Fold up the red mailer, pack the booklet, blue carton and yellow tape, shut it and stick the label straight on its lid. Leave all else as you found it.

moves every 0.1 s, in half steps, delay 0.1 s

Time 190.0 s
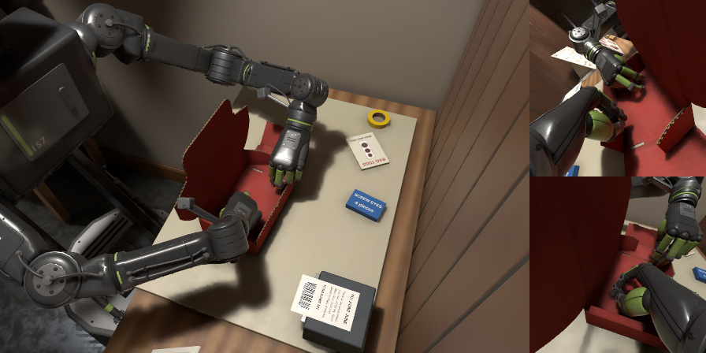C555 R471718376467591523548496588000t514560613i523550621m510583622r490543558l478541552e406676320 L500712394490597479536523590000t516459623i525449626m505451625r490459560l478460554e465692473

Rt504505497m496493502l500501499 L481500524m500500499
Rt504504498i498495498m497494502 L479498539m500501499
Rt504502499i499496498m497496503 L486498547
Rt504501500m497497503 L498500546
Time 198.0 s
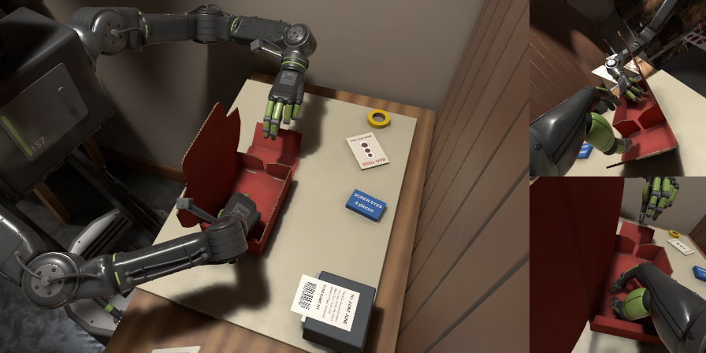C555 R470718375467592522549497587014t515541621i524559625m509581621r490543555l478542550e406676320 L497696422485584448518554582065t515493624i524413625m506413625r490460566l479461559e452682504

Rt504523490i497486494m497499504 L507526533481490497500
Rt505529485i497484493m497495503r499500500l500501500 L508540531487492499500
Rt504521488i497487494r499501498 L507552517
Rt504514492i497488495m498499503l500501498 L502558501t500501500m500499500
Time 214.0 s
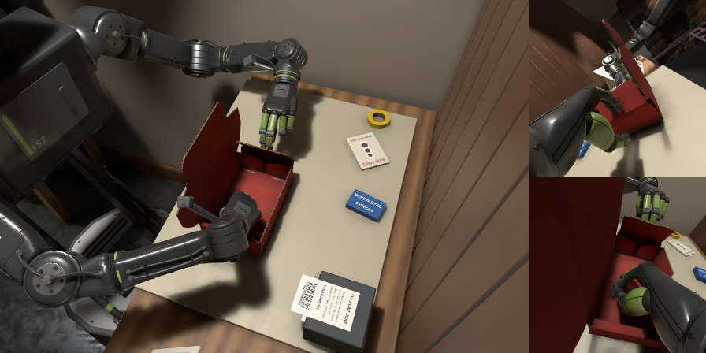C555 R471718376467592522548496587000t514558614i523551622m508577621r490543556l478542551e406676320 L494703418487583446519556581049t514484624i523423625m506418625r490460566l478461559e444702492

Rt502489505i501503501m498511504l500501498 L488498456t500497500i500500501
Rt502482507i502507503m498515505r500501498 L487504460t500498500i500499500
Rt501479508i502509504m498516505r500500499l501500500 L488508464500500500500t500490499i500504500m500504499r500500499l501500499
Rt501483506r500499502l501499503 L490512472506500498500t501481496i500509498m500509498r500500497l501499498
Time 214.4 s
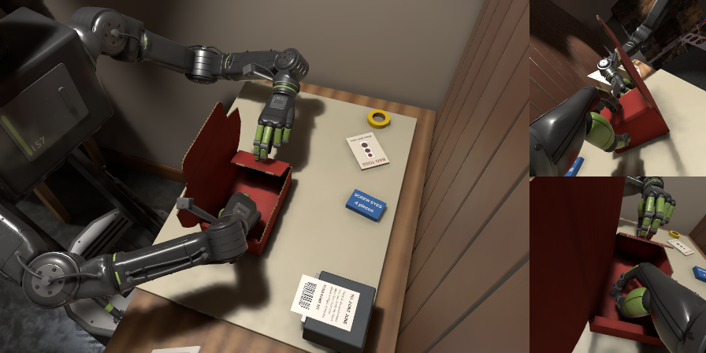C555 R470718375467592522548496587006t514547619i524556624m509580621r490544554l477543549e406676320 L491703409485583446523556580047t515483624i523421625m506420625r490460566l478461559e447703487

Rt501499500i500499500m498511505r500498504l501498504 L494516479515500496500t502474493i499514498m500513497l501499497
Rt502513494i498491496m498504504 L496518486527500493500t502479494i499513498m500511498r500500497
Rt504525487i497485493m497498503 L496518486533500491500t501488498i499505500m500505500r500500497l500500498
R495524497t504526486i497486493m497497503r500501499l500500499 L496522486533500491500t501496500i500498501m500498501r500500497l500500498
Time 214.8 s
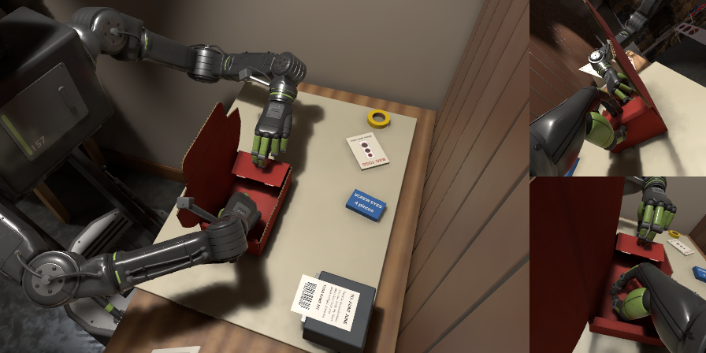C555 R470718376467592522549497587005t516547619i523555624m509578621r490542558l478541553e406676320 L490706407489590458525543587022t515469621i523433624m506431623r490460563l479460556e449702486

Rt504519490m498498503l500501499 L496526486529500492500t500504502i501494501m500495502r500499498
R494526491t504512494i497489495m498500503r500501498l500501498 L497524490525500493500t500505502
Rt504505498i498493497m498501504 L501516498521500494500t500503501r500499501l500500501
Rt504502499i498495498m498503504 L502508501514506496500t500496500i500504500m500504500
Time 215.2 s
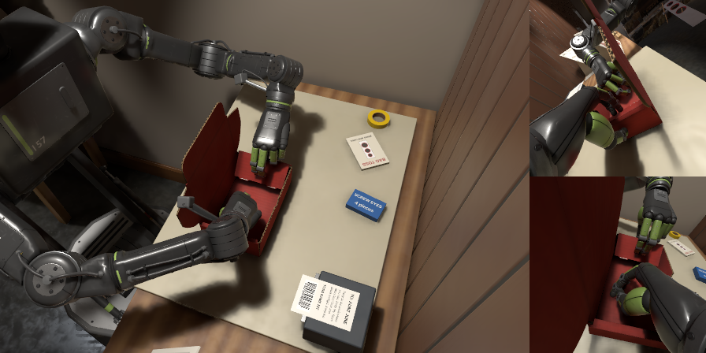C555 R471718376467592522548496587000t514559614i523552622m508577621r490543556l478542551e406676320 L490711406494597478527523594032t515474624i524427625m507426625r490459560l479460555e454698486

Rt504499501i499496499m498504504 L501504502506514498500r500500502l500500502
Rt503495503i499499500m498507504r500501498l500501499 L500502500502520499500
Rt502488505i501502501m498511504l500501498 L499502498501522502500t500494499i500504500m500503500
Rt502481506i501506502m498515504r499501498 L499502498501514502500t501493498i500504499m500503499
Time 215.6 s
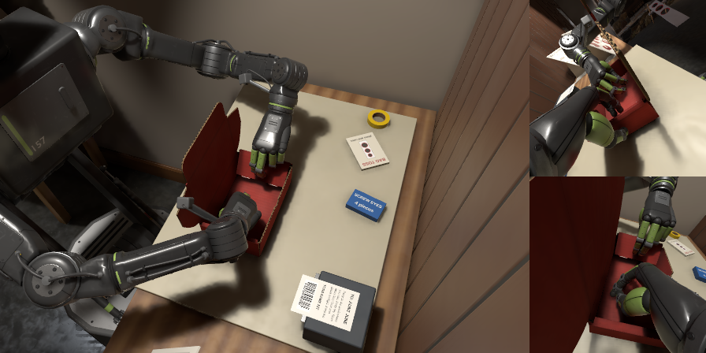C555 R470718376467592522548496587000t513557615i522553623m508578621r490543556l478542551e406676320 L491711407494598482535519592028t515473624i524430625m507429625r490459562l478460556e457696484

Rt501480506i502508502m498515504r499500500l501500500 L499502498500506500500t500491498i500505499m500503499
Rt501486505i501506502r500499503l501499503 Lt500490498i499506499m500503499
Rt501502500i500499500m498510505r500498505l501498504 Lt500490497m500503499r500500499l500500499
Rt502517493i498489496m498503504 Lt501489497i499506499m500504499
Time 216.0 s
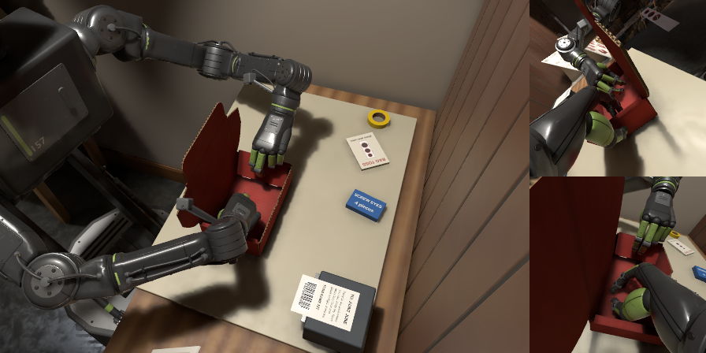C555 R470718375467592522549496587016t515540621i524560625m509581621r490543555l478542550e406676320 L490712407492598483541519589023t516470624i524432625m507432624r490459562l478460557e458695482

Rt505530485i496482492m497495503r500500501 Lt501488497i500507499
Ri497486493m497495502r500501499l500500499 Lt501488496m499504499
R495524495t505518490r500501498l500501498 L499504498t501486496i499507498m499504499r500499499l501500499
Rt505511494i499489495m498500503 L499506498t501486496i499507498m500504499
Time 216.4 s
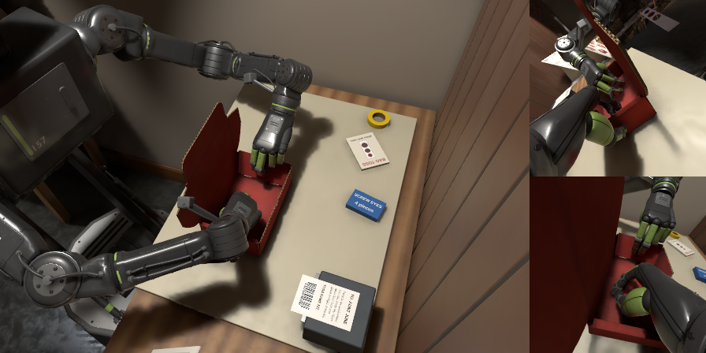C555 R471718376467592522548496587000t513557615i522553623m508576621r490543558l478541552e406676320 L491712407492598483541519589016t516466623i524435625m506436623r490459562l478460556e458695482

R494524491t505505498i499492497m498502504r500500498 Lt501486496i499507498
Rt504502499i499494498m498504504 Lt502486496i499508498m500504499
Rt504500500i498496499m498505504 L499500498t502485495i499509498m500505499r499500499
Lt502484494i499509497
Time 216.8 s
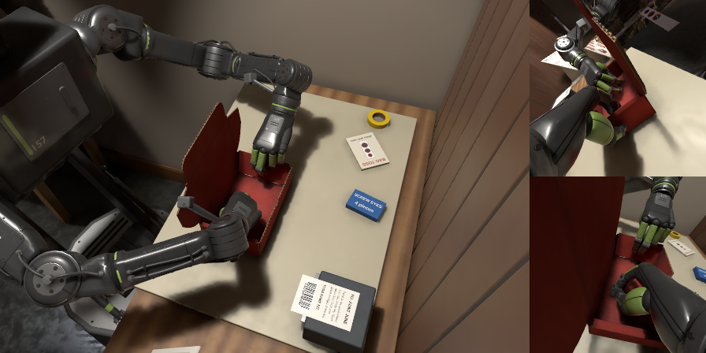C555 R471718376467592522548496587000t514558615i523552622m508577621r490543556l478542551e406676320 L491712407492598483541519589013t516465623i523436625m506437623r490458561l479460555e458696483

R494526493t504501498i499496498m498504504 L499500496t502482494i499511497m500507498l500499499
Rt504502498i500496498 Lt502481493r500500499
Rt504502498 Lt502479492i498511496m499507497
Rt503499500i500499500m498505504r500501499l500501499 Lt502478491i498512496m499507497
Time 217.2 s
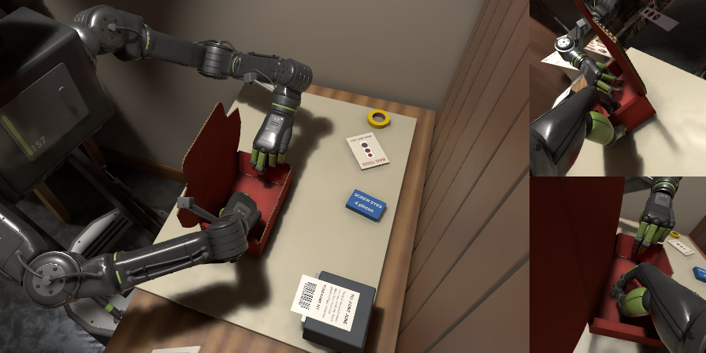C555 R470718376467592522548496587000t513556615i523551622m508578621r490543556l478542551e406676320 L491712407492598483541519589012t516464623i524437625m507438624r490459560l479459554e458695483

Rt502491504i501503502m498509505r500501498l500501498 Lm499508497r500499499l500500499
Rt501484506i501507503m498514505r500501498 L498502494t503477490i499513495
Rt500480507i502509503m498516504 L498504492t503476489m500509496
Rr500499502l501499502 L497504490
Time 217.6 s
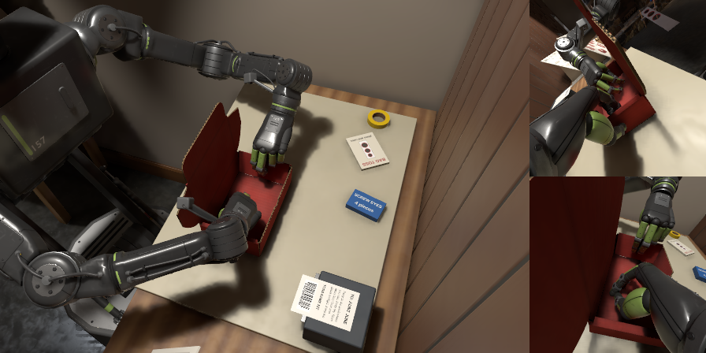C555 R470718376467592522548496587001t514550617i524554624m508579621r490544554l477543549e406676320 L491712408492598483541519589011t515464623i523438625m506439624r490458559l478459553e458695483

Rt501502500i500499500m498510505r500498504l501498504 Lt503474488i497514495r500500499
Rt503517493i498490496m498503504 L498504492t503472488
Rt505529485i496483492m498496503
Rr500501499l500501499 Lt504471486i498515494m499510495r500500499l500499499
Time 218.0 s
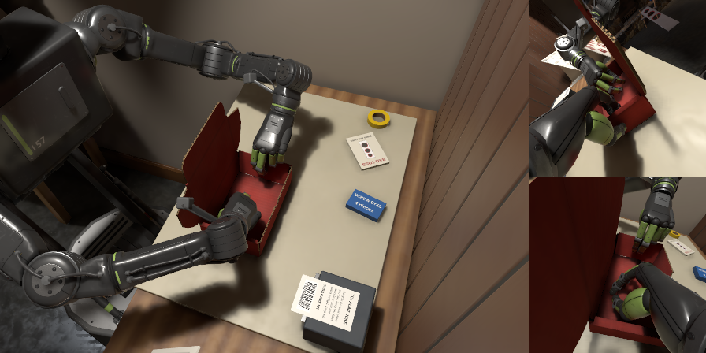C555 R470718376467592522549496587003t515549618i524554624m509579621r490542558l478541553e406676320 L491712407492598483541519589010t515464623i523438625m506439623r490458558l478459553e458696483

Rt504517491
Rt504507497i497492496r500501498 Lt502481493i499510497m500507498
Rt504504499i498494498m498502504 L498504494t500497500i500502500m500501500l500501501
Rt504501500i498496498m498504504 L501504496t500502500i500498500m500498500r500500501
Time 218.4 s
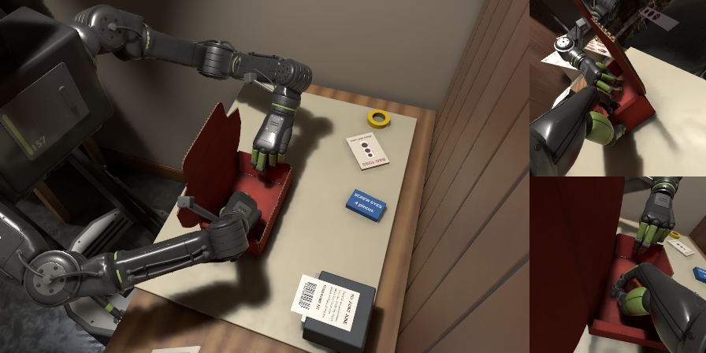C555 R471718376467592522548496587000t514560613i522551621m508576621r490543556l478542551e406676320 L491712408492598483541519589010t515464623i523438625m506439624r490458557l478458552e458696483

Rt504498501i499497499m498505504 L501504498t500502500i500497500m500497500
Rt503494504i499500500m498508505r499501498l500501498
Rt502487506i501504502m498511505
Rt501480508i502508504m498515505r500501498l500501498 L500502500
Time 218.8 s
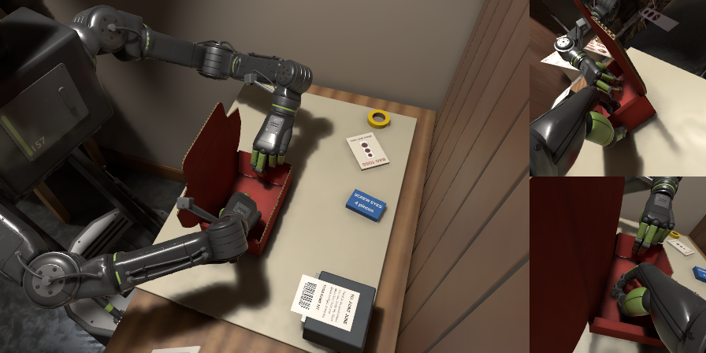C555 R470718376467592522548496587000t513557615i522552622m509579621r490543555l478542550e406676320 L491713407492598483542519589018t516468623i523434625m506436624r490458558l478459553e458696482

Rt501479507i502508503m498516504r500500501l501500501 Li499501499m500501499
Rt501485504r500499503l501499503
Rt501500500i500498499m497510505r500498504l501498504 Lt500498499i500502499
Rt502514494i498491496m497504504 Lt500501500i501498500m500497501r500501505l501501504
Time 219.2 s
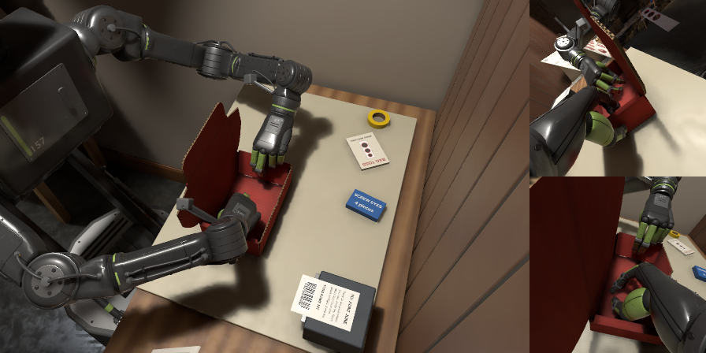C555 R470718375467592522549496587015t515540621i524560625m509581621r490543557l478542551e406676320 L491713407492598483541519589018t515468623i522434624m506435623r490458558l478459553e458696483

R496524499t504527486i497484493m497496503 Lt500499500i501499500m500499501r500502507l501501506
Rt504526486i497486493m497495503r500501499l500500499 Lt500495499i500502500m500502500r500501504l501501503
Rt504519490r500501498l500501498 Lt501489497i500506499m500505498r500500499l501499498
Rt505510495i497490495 Lt501489497i500507499m500506498r500500497l501499498
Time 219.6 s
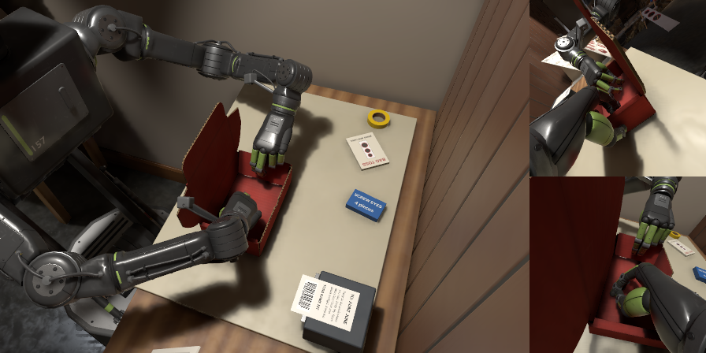C555 R471718376467592522548496587000t514557614i523553623m508577621r490542558l478541553e406676320 L491713407492598482541519589019t515467623i523432625m506433625r490460563l478461558e457696483

Rt505505498i498493497m498501504 Lt501492498i500505499m500505499r500500497l501499498
Rt504502499i499494498m498503504r500500499 L499498498t500495499i500503499m500503500r500499497l500500498
Rt504499501i500496499m498505504 L499496498t500498500i500502500m500501500
Rt504496502i500498499m498507504r500501498l500501499 L499494498t500500501i500501500r500499497l500500498
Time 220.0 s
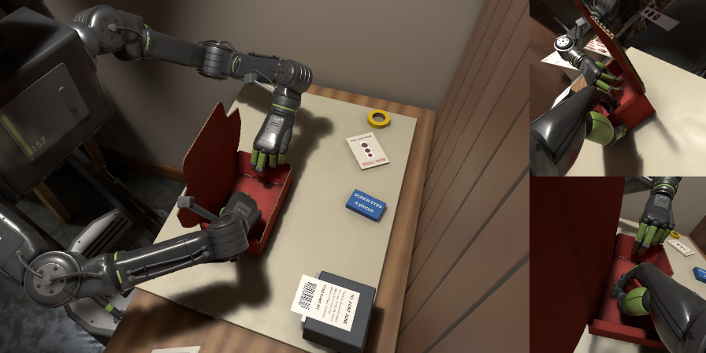C555 R471718376467592522548496587000t513558614i522552622m508577621r490543556l478542551e406676320 L491713408492598483541519589015t515465623i524434625m506436624r490459559l479460554e458696483

Rt503489504i501502501m498511504r500501498l500501498 L499490498t500501500i499500500m500499500r500499499l500499498
Rt502483506i501506502m498514504r500501498 L500488500t500501500r500500501l500499500
Rt501480507i502508503m498516504r500500499 Lt500501500i500499500m500499500r500501502l500500502
Rr500499502l501499502 Lr500501503l501501503
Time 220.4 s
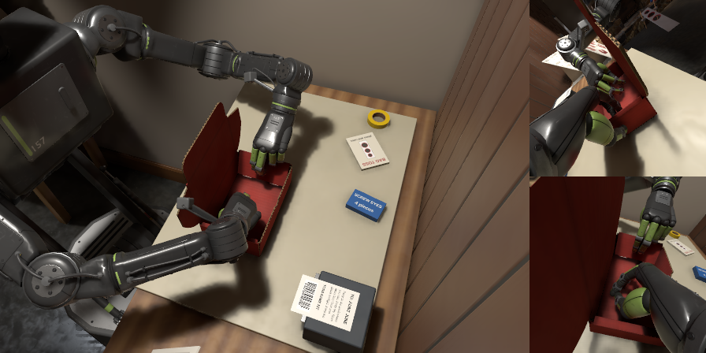C555 R470718375467592522548496587006t514547619i523555624m508580621r490544554l478543549e406676320 L491711407492598483541519589020t515469624i523433625m506434625r490458558l478459553e458695483

Rt501502499i500498499m498509504r500498504l501498504 Lr500501503
Rt503519492i498489496m498501504 Lr500500503l500501502
Rt505530484i496483492m497495502l501500501
Rt504524487i497487494m497495503r500501499
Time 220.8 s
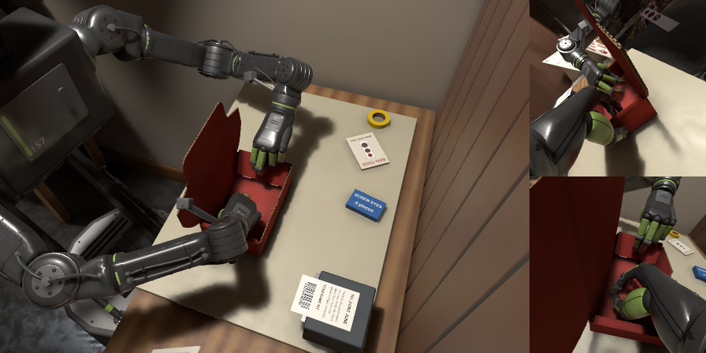C555 R470718375467592522549496587003t516549618i524554623m509579621r490542558l478541553e406676320 L491711407492598482541519589022t515469624i524431625m507433625r490459562l479460556e458695483

Rt504517491l500501499 Lt500499500i500502500m500502500
Rt504508496i498490496m498499504r500501498l500500499 Lt500499500i500501500m500499500r500501504l501501503
R494524491t504504498i498493497m498502504l500500499 L500502500t500497500i500501500
Rt504501500i498496498m498504504 L501506502
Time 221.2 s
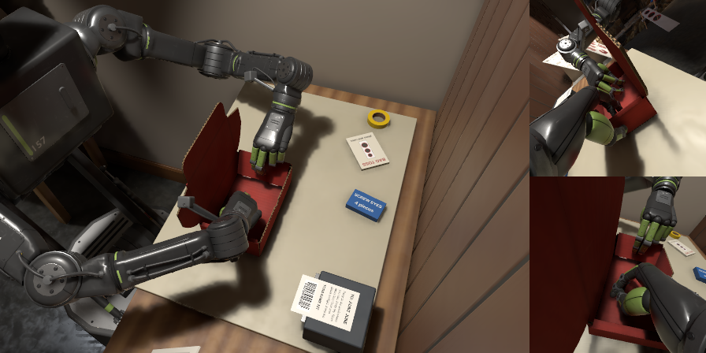C555 R471718376467592522548496587000t514559614i523551622m508576621r490543557l478541552e406676320 L491711408492598482541519589022t515468624i524431626m507432625r491460565l479461558e458695483

Rt503497502i499498499m498506504r499501499l500501499
Rt502491504i500502501m498510504r499501498l500501498 L500504500t500497500
Rt502484506i501505502m498513504
Rt501478508i502509504m498516505r500501498 Lt500499500i500503500m500501500
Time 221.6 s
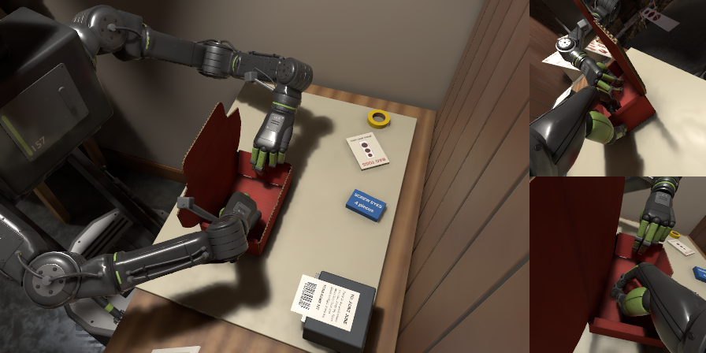C555 R470718376467592522548496587000t513556615i523552622m508579621r490544555l478542550e406676320 L491712408492598482541519589019t516465624i524430626m507431625r490460566l479461559e458695483

Rt501481506r500499501l501499501 Lt501489496i499508498m499507498r500500498l500499498
Rt501492502i501503501m498513504r500498504l501498503 Lt502479491i498513496m499511496r500500497l500500497
Rt502510496i499493497m498507504l501498504 Lt503475489i498514496m499512496l501500497
Rt503524489i497486494m498500503 Li499513496r500500497l501500497
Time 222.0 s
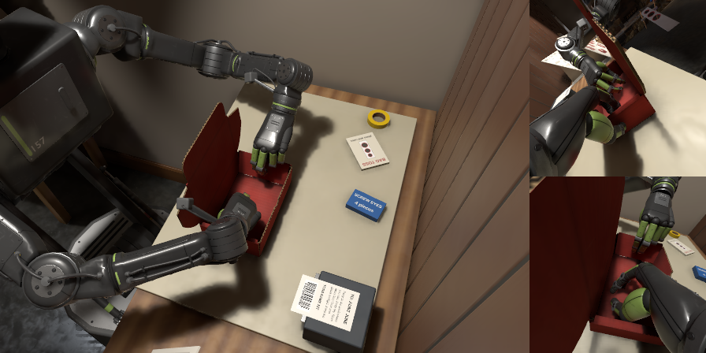C555 R470718375467592522549497587016t515539621i524559625m509580621r490542557l478541552e406676320 L491712408492598483541519589012t515462623i523434625m506435624r491460564l479461557e458695483

Rt505530485i496484492m497495503r500501500l500501500 Lr500500497
Rt504521489r500501498 Lm500509496l500500498
Rt505515492i498488494l500501498 Lt501488495i499507498m500505498r500500499
Rt505511494i499489495m498500503 Lt500499500i499501500m500501500r500500501l500500501
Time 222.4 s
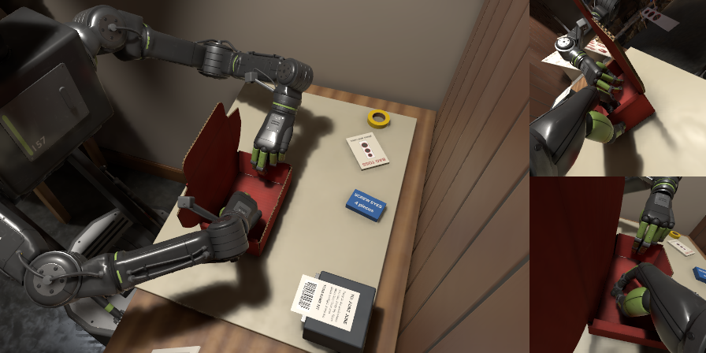C555 R471718376467592522548496587000t513556615i522554623m508576621r490543557l478541552e406676320 L491712408492598483541519589011t516461623i524435625m506436624r491460561l479461554e458695483

Rt505507496i499490496m498502504 Lt500502500i500498500m500498500r500500502
Rt504503499i499493498m498504504 Lt500502500i500497500m500497500
Rt504499500i499495498m498506504r500501499l500501499
Rt503492503i500499500m498510504r500501498l500501498
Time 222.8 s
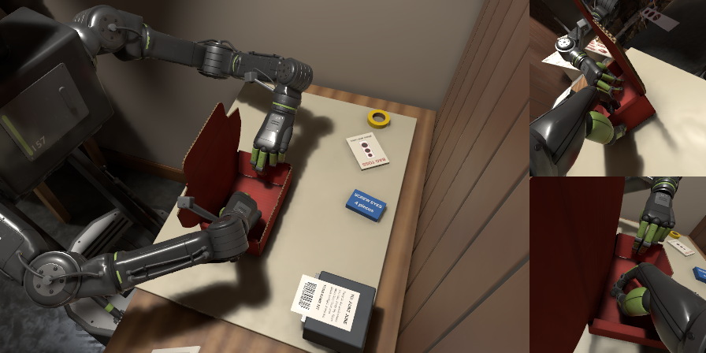C555 R471718376467592522548496587000t513557615i523553623m508577621r490543556l478541551e406676320 L491712408492598483541519589017t516465623i524432625m506433624r491460563l479461556e458695483

Rt502486505i501504501m498513504r500501498
Rt501481507i501507503m498516505r500501498 Li500501500
Rm498515504r500499501l501499502
Rt501495502i500502501m498512505r500498504l501498504 Lt500498499m499501500
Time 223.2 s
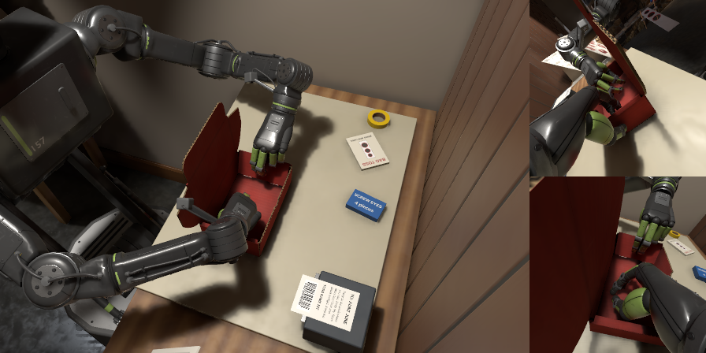C555 R470718375467592522549496587013t515541621i524558625m509580621r490544554l478542549e406676320 L491712408492598482541519589019t516466623i524431625m506432624r491460563l479461556e458695483

Rt501511496i499493497m498506504
Rt504524489i497485493m497499503 Li499502499
Rt505528484i497484492m497495502r500501500l501501500 Lt500497499m500502499
Rt504520488i498488494r500501498l500501499
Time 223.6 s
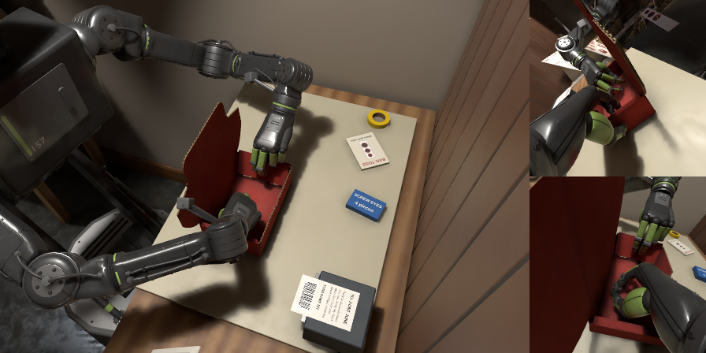C555 R470718375467592522548496587001t515551618i523555623m509579621r490542558l478540553e406676320 L491712408492598482541519589019t516465623i523431625m505432625r491460563l479461556e458695483

Rt504514492m498498503l500501498
Rt504507496i498491496m498501503 L499498498
Rt504503499i498495498m498502504
Rt503499501i498497499m498505504 Li500503500
Rt503497502i499498499m498506504r500501499l500501499 L499496498m501502500
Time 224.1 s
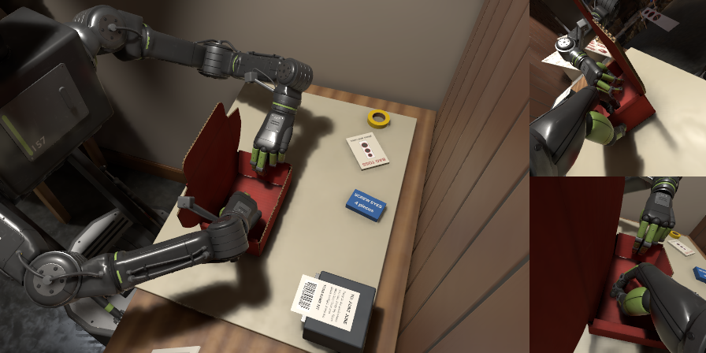C555 R471718376467592522548496587000t514559614i523551622m508577621r490543556l478542551e406676320 L491712408492598483541519589018t516464623i523431625m505432624r491460563l479461556e458695483

Rt502490504i500502501m498510504r500501498l500501498 L499492498
Rt502483506i502506503m498514505 L499488498
Rt501479507i502509504m498516505 L500488500
Rr500499502l501499502
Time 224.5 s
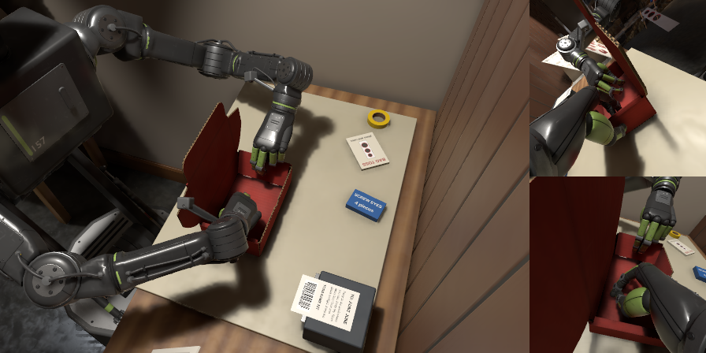C555 R470718376467592522548496587000t513555616i522552622m509579621r490544555l478543550e406676320 L491711408492598483541519589018t515465623i523432625m506433624r491460563l479461556e458695483

Rt501496502i500501501m498513505r500498504l501498504 Lt500496499
Rt502513496i498492497m498505504 L499498498i500502500m499501499
Rt504526488i497484493m497498503 Lt500495499
R496526499t505529484i497484491m497495502r500501499l500501500
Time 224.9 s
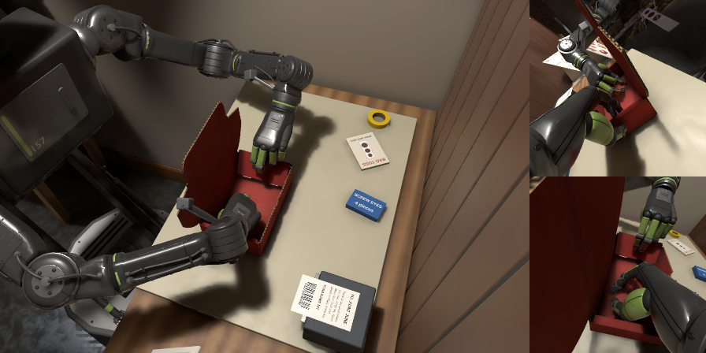C555 R470718375467592522549497587012t515542621i524557625m509581621r490542558l478541553e406676320 L491710408492598483541519589019t515466623i523432625m506433624r491460563l479461556e458695483

Rt504520489i497488494l500501499 Lt500494499i501501499
Rt504511493i497490495m498499503r499501498l500501498
Rt504504498i498494497m498502504 Li500502499
Rt505501499i499495498m498503504 L498498499t500495498
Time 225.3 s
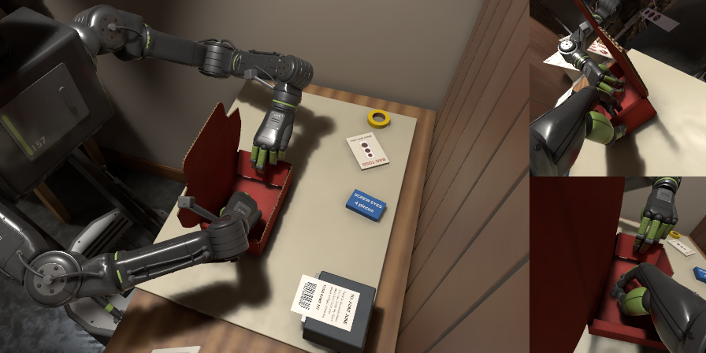C555 R471718376467592522548496587000t513559613i522551622m508576620r490543557l478542552e406676320 L491710408492598482541519589018t515465623i524431625m505432624r491460563l479461556e458695483

Rt505500501i500496499m498505505
Rt504497502i500498500m498506505r500501499l500500499
Rt503491504i501502501m498510505r500501498l500501498
Rt502484506i501506502m498514504r500501498
Rt501479507i502509503m498517504 Lt500498500i500501500m501500501r499500503l500500504
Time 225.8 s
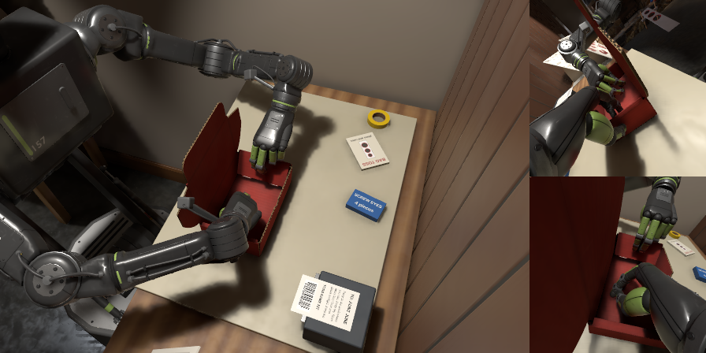C555 R471718376467592522548496587000t513556615i523552622m509578621r490543556l478542550e406676320 L491710408492598483541519589018t515465623i524431625m505433624r491460563l479461556e458695483

Rr500499502l501499502 L499504498t501488496i499506499m501505499r499499501l500500502
Rt501495502i500502501m497512505r500498504l501498504 L499512498t503477491i499511498m500510497r499499498l500499499
Rt502512496i498492497m497505504r500498504 L499512498502500499500t504472487i498513496m500512495r500500497
Rt504525488i497485494m497498504 Li499512497m500511496r500500497
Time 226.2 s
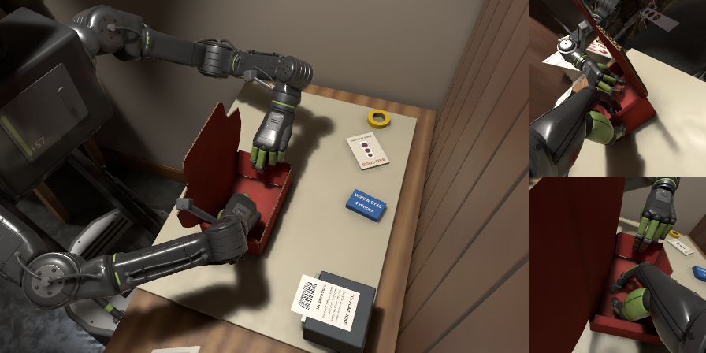C555 R470718375467592522549497587015t515540621i524560625m509581621r490543557l478541551e406676320 L491711408492598483541519589012t515462622i523435624m506436624r490459564l479461557e458695483

Rt505529485i497484493m497495503r500501499l501500500 Lt503477490r500500497l501499498
Rt504521488r500501498l500501499 L498504494i499512496l501499498
Rt504513492i497488494m498499503r500501498l500501498 Lr500499497l500499498
Rt504504497i498492496m498502503 Lt503478490m499511495r500499497l500500498
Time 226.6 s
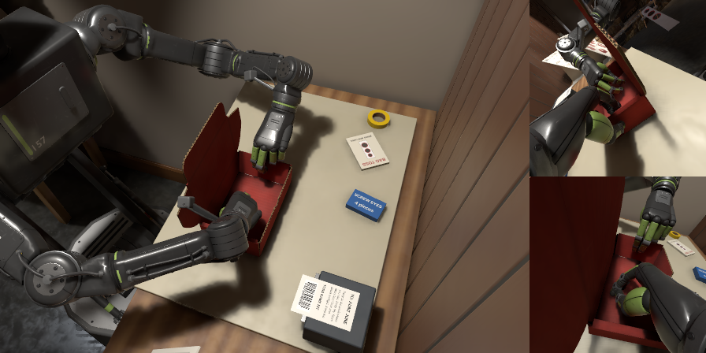C555 R471718376467592522548496587000t514557615i523554623m508576621r490542558l478541553e406676320 L491711408492598483541519589009t515460622i524435625m507437624r490459560l479460555e458695483

Rt504500500i499495498m498504504r500501499
Rt504499501i499497499m498506504 Lr500499498l500499498
Rt504496503i499499500m498507505r500501498l500501499 Lt503482492i499509497m499509496l500499499
Rt502489505i500503501m498511504r500501498l500501498 Lt501493498i499504499m500503499r499500500
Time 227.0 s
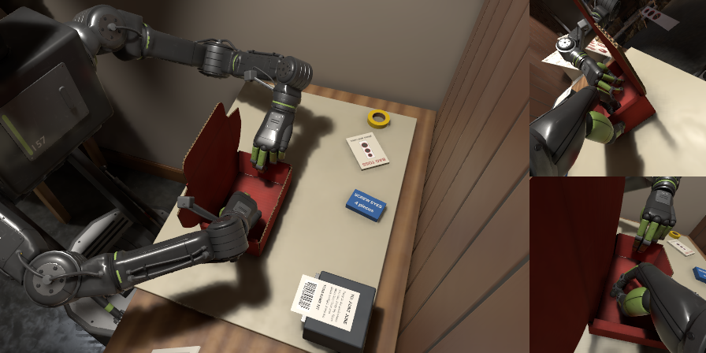C555 R471718376467592522548496587000t513557614i523552622m508577621r490543556l478542551e406676320 L491711408492598483541518589009t515460622i524436624m506437624r490458557l478459552e458695483

Rt502482507i502506503m498515505r500501498 Lt500501500i500499500m500499500r500501501l500501501
Rt501480507i502508503m498516505r499500500l501500500 Lt500502500i500497500m500497500
Rr500499502l501499502 L499506496i500498500m500498500
Rt501502499i500498499m498510504r500498504l501498504
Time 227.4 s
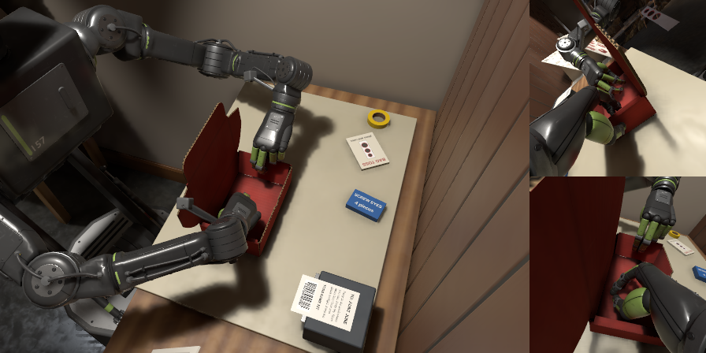C555 R470718375467592522549496587012t514542621i524558625m509580621r490544555l478543549e406676320 L491711408492598483541518589014t515464623i524434624m506435624r490459558l478459552e458695483

Rt502516493i498490496m498503504
R496524499t505529485i496483492m497496502r500499501l501500501 L500502500
Rt504525486i497486493m497495502r500500499l500501499 Lt500497499
Rt504518490r500501498
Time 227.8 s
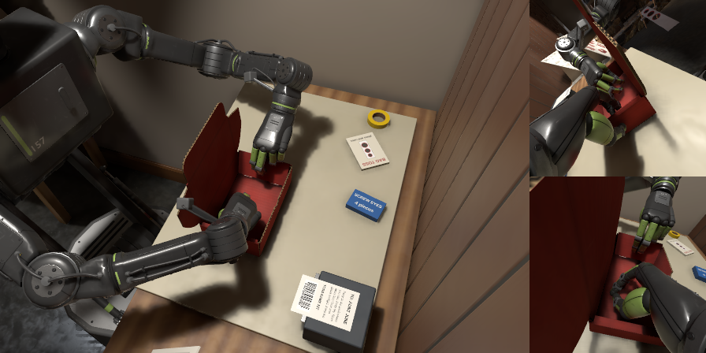C555 R470718375467592522549496587001t515551617i523555623m509579621r490542558l478541553e406676320 L491712408492598483541519589017t515465622i524432625m506434624r490459558l478459552e458695483

Rt505513492i498488494m498499503l500500499 Lt500497499
R494524491t504505498i498492497m498501504l500500499 Li500502500
Rt504502499i499495498m498503504r500500499
Rt504500500i499496498m498504504 Lm500502500
Rt504495502i499499499m498507504r500501498l500501498
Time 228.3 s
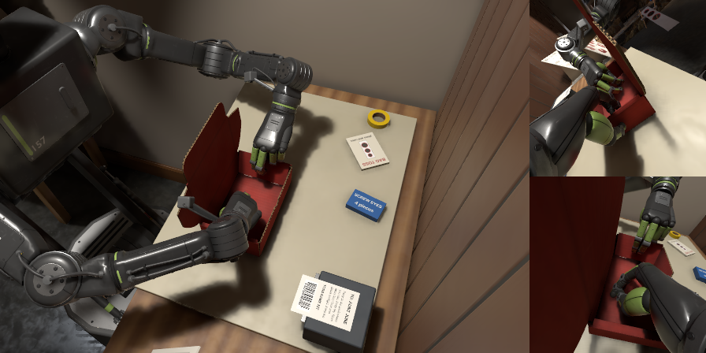C555 R471718376467592522548496587000t513558614i522551622m508577621r490543556l478542551e406676320 L491712408492598483541519589015t515463622i524432625m506433624r490459558l478459552e458695483

Rt502489505i500503502m498511505r500501498 Li500502499
Rt502482507i502507503m498515504r500501498l500501498 Lm501501499
Rt502480508i502508504m498516505r499500500l501500500
Rt501484505r500499502l501499503 Lt501497499
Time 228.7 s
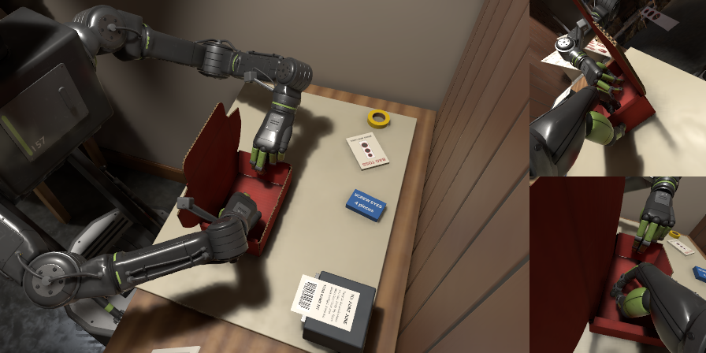C555 R470718375467592522548496587001t513551617i523554623m509579621r490544554l477543549e406676320 L491712408492598483541518589015t515464622i524433624m507434624r490459558l478459552e458695483

Rt501503499i500498499m498509505r500498504l501498504 L500498500m500501500
Rt502517493i498489496m498502504
Rt504530485i496483492m497495503r500500501 L500494500t500496499
Rr500501499l500501499 L500490500m499501500
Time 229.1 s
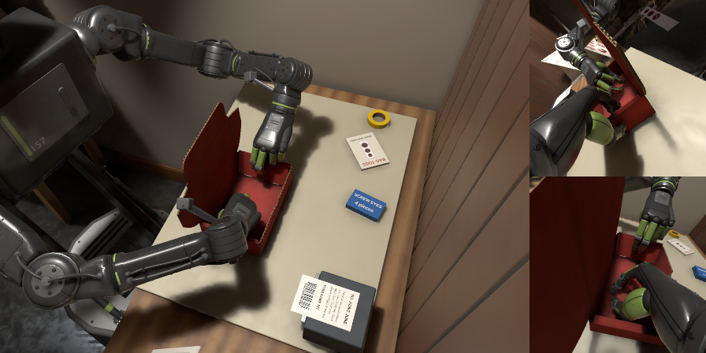C555 R470718375467592522549496587007t516545620i524555624m509580621r490542558l478541553e406676320 L491712408492598483541518589015t515463622i524433624m507434624r490459558l478459552e458695483

Rt504517491 L500488500
Rt505509495i499490495m498500503r500501498 L499492498i500502500
Rt505505497i499492496m498503503 Lm500502499
Rt505502499i499494498m498505504l500500499 L499498498
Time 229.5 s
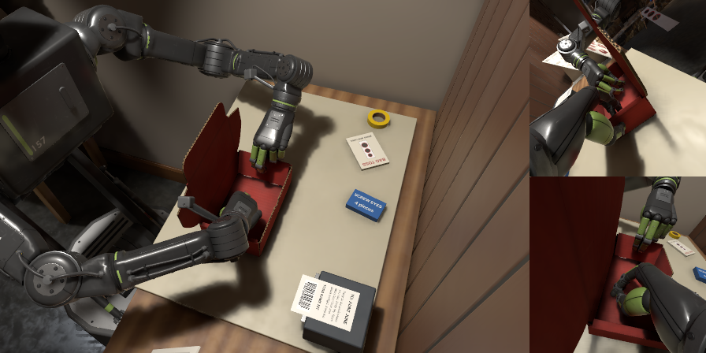C555 R471718376467592522548496587000t513557615i522553623m508576621r490543557l478542552e406676320 L491710408492598483541519589015t515463622i524432624m506433624r490459558l478459552e458694483

Rt504498501i499497499m498506504r500500499
Rt503491504i501501501m498510505r499501498l500501498 Lt501496499
Rt502484506i501505502m498514504
Rt501481507i502508503m498516505 L499502498i499504500m499503500r500501507l501502506
